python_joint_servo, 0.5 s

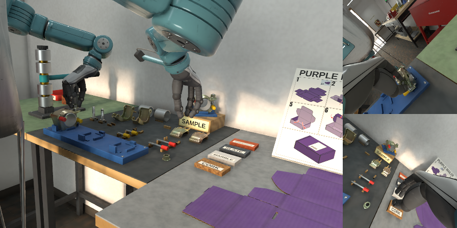R joints 60 42 -77 103 31 -69 67, 518 -180 145, -1 1 -100, 100 0 -1, 17, tips 15 31 124, 21 63 125, 4 63 125. L joints 66 29 -81 64 93 -105 -140, 416 235 99, -1 1 -100, 100 6 -1, 5, tips 15 -32 124, 16 -59 125, 7 -45 62. Torso joints 400. Base. Camera -48 -671 335, 70 67 -25, 70 -71 6
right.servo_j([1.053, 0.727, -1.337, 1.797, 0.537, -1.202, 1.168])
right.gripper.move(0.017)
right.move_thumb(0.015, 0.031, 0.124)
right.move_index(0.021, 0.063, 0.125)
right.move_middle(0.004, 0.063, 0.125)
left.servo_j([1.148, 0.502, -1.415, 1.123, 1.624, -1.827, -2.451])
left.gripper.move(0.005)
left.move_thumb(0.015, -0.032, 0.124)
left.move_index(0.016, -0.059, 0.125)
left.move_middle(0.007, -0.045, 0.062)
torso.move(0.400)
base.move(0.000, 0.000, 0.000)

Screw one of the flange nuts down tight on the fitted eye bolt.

left.servo_j([1.161, 0.481, -1.444, 1.136, 1.579, -1.860, -2.552])
left.gripper.move(0.000)
left.move_thumb(0.016, -0.043, 0.121)
left.move_index(0.018, -0.047, 0.122)
left.move_middle(0.007, -0.044, 0.063)
